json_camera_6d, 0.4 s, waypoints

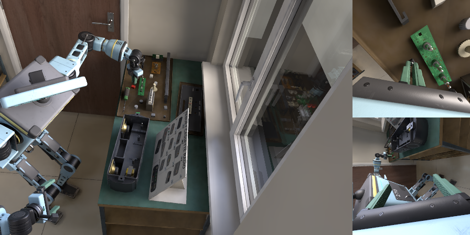R -504 318 1280, 18 -25 95, 6 97 24, 110. L -281 -242 2085, -14 65 75, 69 60 -40, 8. Base. Camera 1461, 13 -65 -75
{"right": {"position": [-0.504, 0.318, 1.280], "rotation": [0.981, -0.017, -0.194, 0.064, 0.969, 0.239], "gripper": 0.110}, "left": {"position": [-0.281, -0.242, 2.085], "rotation": [0.710, -0.460, 0.533, 0.690, 0.603, -0.400], "gripper": 0.008}, "base": [0.000, 0.000, 0.000]}

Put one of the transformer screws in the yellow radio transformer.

{"right": {"position": [-0.504, 0.318, 1.280], "rotation": [0.981, -0.017, -0.194, 0.064, 0.969, 0.239], "gripper": 0.110}, "left": {"position": [-0.274, -0.265, 2.047], "rotation": [0.728, -0.445, 0.522, 0.672, 0.615, -0.414], "gripper": 0.000}, "base": [0.000, 0.000, 0.000]}
